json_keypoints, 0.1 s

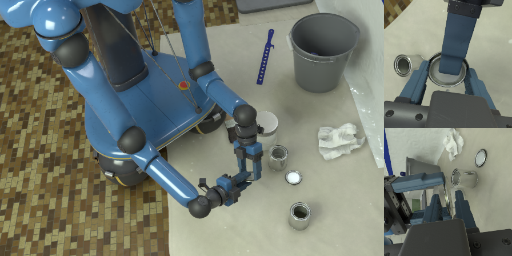R 535 74 202, -6 94 -32, 41 -27 -87, 24. L 528 98 205, 41 -27 -87, -91 -18 -37, 59. Camera 1142 -444 1576, -53 29 -80, 60 79 -11
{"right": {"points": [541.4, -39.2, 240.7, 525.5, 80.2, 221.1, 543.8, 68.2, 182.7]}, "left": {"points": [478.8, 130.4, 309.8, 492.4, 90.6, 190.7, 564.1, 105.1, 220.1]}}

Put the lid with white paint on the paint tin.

{"right": {"points": [541.4, -39.2, 240.8, 530.5, 76.9, 210.7, 538.8, 71.4, 193.3]}, "left": {"points": [478.7, 130.4, 309.8, 498.2, 91.7, 193.1, 558.3, 103.9, 217.8]}}
